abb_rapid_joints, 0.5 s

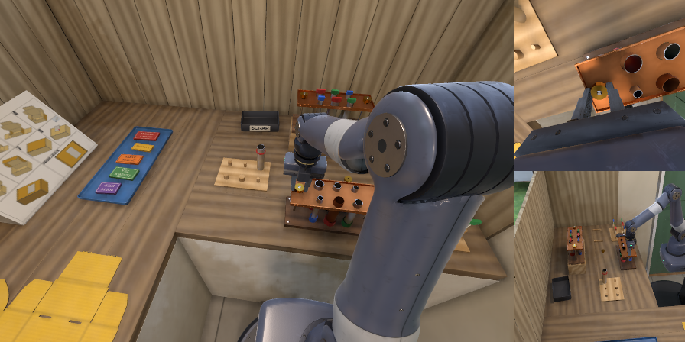R joints -15 27 93 0 60 -165, 459 107 153, 0 0 -100, 0 -100 0, 29. Torso joints 518. Base. Camera 18 167 702, 66 11 -74, 17 -99 0
MoveAbsJ [-14.9,26.9,93.2,0.1,60.0,-165.1], vmax, fine, tool0;
g_MoveTo 28.9;
Set_torso [517.9];
Set_base [0.0,0.0,0.0];

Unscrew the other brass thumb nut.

MoveAbsJ [-15.0,27.0,93.1,0.0,60.1,-165.3], vmax, fine, tool0;
g_MoveTo 43.9;
Set_base [0.0,0.3,0.0];
